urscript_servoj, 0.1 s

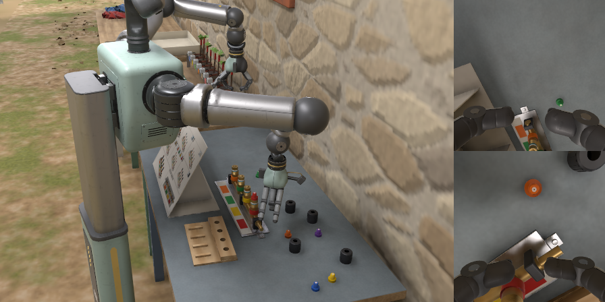R joints 92 43 -117 118 -69 -10 -63, 411 -217 103, -3 -4 -100, -69 -72 5, 23, tips 0 -21 129, 23 102 129, 0 20 131, -23 102 129. L joints 123 47 -126 94 -77 21 -82, 557 339 310, 1 -1 -100, 81 -58 1, 24, tips 0 22 129, 23 -102 129, 0 -20 130, -23 -102 129. Torso joints 861. Base. Camera -346 -1374 1006, 40 80 -45, 89 -45 0
servoj([1.5973, 0.7489, -2.0366, 2.0637, -1.2090, -0.1736, -1.0994]) # right
rq_move(208) # right
set_thumb([0.000, -0.021, 0.129]) # right
set_index([0.023, 0.102, 0.129]) # right
set_middle([0.000, 0.020, 0.131]) # right
set_ring([-0.023, 0.102, 0.129]) # right
servoj([2.1502, 0.8122, -2.1981, 1.6468, -1.3443, 0.3682, -1.4365]) # left
rq_move(206) # left
set_thumb([0.000, 0.022, 0.129]) # left
set_index([0.023, -0.102, 0.129]) # left
set_middle([0.000, -0.020, 0.130]) # left
set_ring([-0.023, -0.102, 0.129]) # left
set_torso([0.861])
set_base([0.000, 0.000, 0.0000])

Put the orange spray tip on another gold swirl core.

servoj([1.5705, 0.7943, -2.0605, 1.9971, -1.1568, -0.1874, -1.0700]) # right
set_index([0.023, 0.102, 0.130]) # right
servoj([2.1559, 0.8107, -2.1971, 1.6452, -1.3500, 0.3729, -1.4383]) # left
set_thumb([0.000, 0.022, 0.128]) # left
set_torso([0.858])
